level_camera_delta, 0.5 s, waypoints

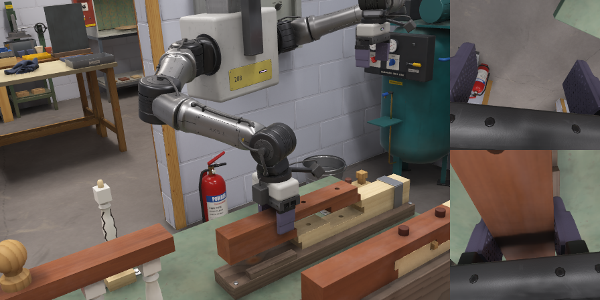R 69 500 877, 0 100 0, 53 0 -85, 50. L 402 269 1350, 0 100 0, -73 0 -69, 94. Base. Camera 609, -3 35 94, 100 8 0

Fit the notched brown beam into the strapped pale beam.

R502538501500500499490 L500500500
